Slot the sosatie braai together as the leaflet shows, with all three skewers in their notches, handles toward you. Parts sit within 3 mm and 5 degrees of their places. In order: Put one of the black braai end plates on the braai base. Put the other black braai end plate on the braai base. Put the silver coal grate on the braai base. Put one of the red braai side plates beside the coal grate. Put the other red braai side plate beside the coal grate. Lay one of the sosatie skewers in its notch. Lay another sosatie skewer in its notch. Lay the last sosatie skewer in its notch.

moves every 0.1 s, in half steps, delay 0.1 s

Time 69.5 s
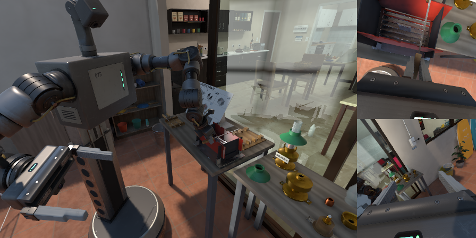C527 R459561306598517497494521402110e335577309 L537626427539590521547500412013e515527460

L499510498
L499522498
L497530500
L498530501
L498524501
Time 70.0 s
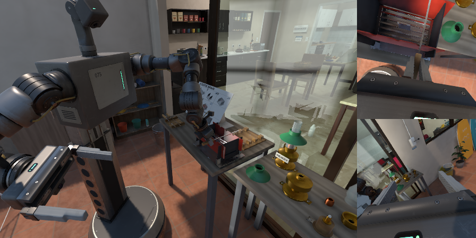C527 R459561306598517497494521402110e335577309 L537629427539590521547500412013e515530459

L500518500
hold
hold
hold
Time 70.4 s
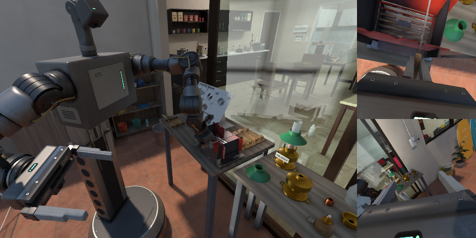C527 R459561306598517497494521402110e335577309 L537633427539590521547500412013e515533458

L500498500500500500517
hold
L500496500
L501492502
